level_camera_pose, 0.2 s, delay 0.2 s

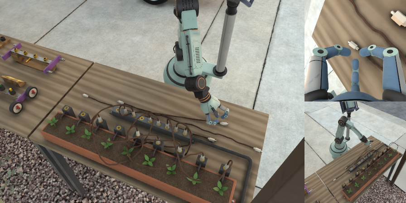R 301 1019 728, 54 82 -21, -80 57 18, 23, tips 0 -20 132, 17 10 133, -17 10 133. Base. Camera 1908, -3 77 64, 100 3 0
R575755432554582479420557518023t500500500i500500500m500500500 B500500500

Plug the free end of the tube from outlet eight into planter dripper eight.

R574753432554582479420557518023i501500500
